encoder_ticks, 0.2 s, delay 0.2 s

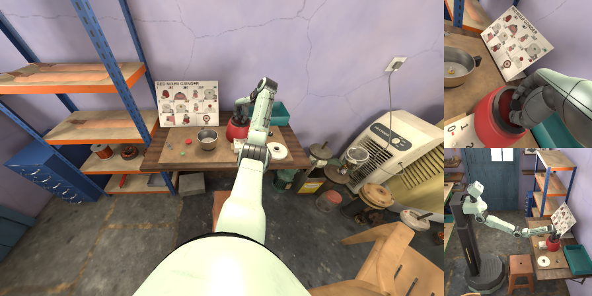R joints 17 65 52 29 -91 -44, 849 -112 152, 1 1 -100, 82 57 2, 26, tips 19 33 148, 31 78 150, 8 77 150, -13 48 79. Torso joints 464. Base. Head 0 46. Camera 110 0 665, 69 0 -72, 0 -100 0
2236,2786,2638,2376,1015,1545,26,19,33,148,31,78,150,8,77,150,-13,48,79,464,0,0,2048,2047,2571

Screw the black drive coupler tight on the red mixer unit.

2185,2694,2840,2153,1030,1911,9,20,42,146,30,72,149,8,73,148,-13,48,74,464,0,0,2048,2045,2571
